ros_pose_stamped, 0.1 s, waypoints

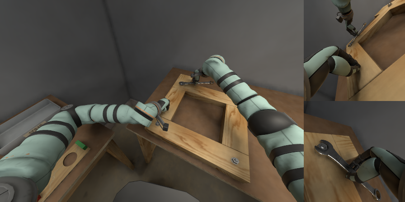R 736 -138 55, 5 -1 -100, 99 14 5, 13, tips 12 25 104, 17 50 106, 3 50 105. L 490 21 48, 30 -16 -94, -88 32 -34, 0, tips 12 -41 102, 17 -46 106, 4 -43 104. Base. Camera 168 17 461, 66 16 -73, 19 -98 -3
right_pose: {position: {x: 0.7365, y: -0.1380, z: 0.0552}, orientation: {x: 0.655, y: 0.755, z: 0.013, w: 0.023}}
right_gripper: {position: 0.0129}
right_thumb: {thumb_x: 0.0121, thumb_y: 0.0246, thumb_z: 0.1043}
right_index: {index_x: 0.0170, index_y: 0.0499, index_z: 0.1060}
right_middle: {middle_x: 0.0029, middle_y: 0.0504, middle_z: 0.1053}
left_pose: {position: {x: 0.4900, y: 0.0207, z: 0.0479}, orientation: {x: -0.561, y: 0.809, z: -0.155, w: 0.079}}
left_gripper: {position: 0.0000}
left_thumb: {thumb_x: 0.0120, thumb_y: -0.0413, thumb_z: 0.1024}
left_index: {index_x: 0.0170, index_y: -0.0456, index_z: 0.1058}
left_middle: {middle_x: 0.0035, middle_y: -0.0434, middle_z: 0.1041}
base: {forward: 0.0000, left: 0.0000, turn_left: 0.000}

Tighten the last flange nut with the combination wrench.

right_pose: {position: {x: 0.7327, y: -0.1387, z: 0.0536}, orientation: {x: 0.676, y: 0.737, z: 0.012, w: 0.023}}
right_gripper: {position: 0.0000}
right_thumb: {thumb_x: 0.0136, thumb_y: 0.0394, thumb_z: 0.0997}
right_index: {index_x: 0.0170, index_y: 0.0392, index_z: 0.1025}
right_middle: {middle_x: 0.0032, middle_y: 0.0479, middle_z: 0.1042}
left_pose: {position: {x: 0.4919, y: 0.0210, z: 0.0360}, orientation: {x: -0.564, y: 0.809, z: -0.151, w: 0.073}}
left_gripper: {position: 0.0002}
left_thumb: {thumb_x: 0.0136, thumb_y: -0.0492, thumb_z: 0.0992}
left_index: {index_x: 0.0165, index_y: -0.0345, index_z: 0.1012}
left_middle: {middle_x: 0.0039, middle_y: -0.0394, middle_z: 0.1032}
